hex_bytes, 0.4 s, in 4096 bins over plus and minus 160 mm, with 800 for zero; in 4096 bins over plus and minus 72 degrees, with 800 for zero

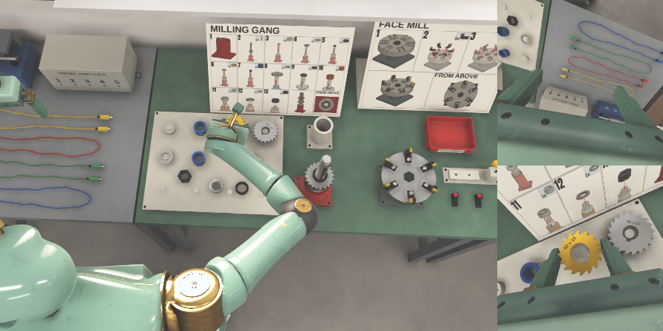R -59 1230 575, 14 78 61, 97 1 -24, 61. L -531 887 444, 0 100 0, -100 0 -5, 110. Base. Camera 1301, -1 94 34, 100 1 0

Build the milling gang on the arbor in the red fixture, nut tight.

94AA7B48679F804880896800800800800800800000800800800
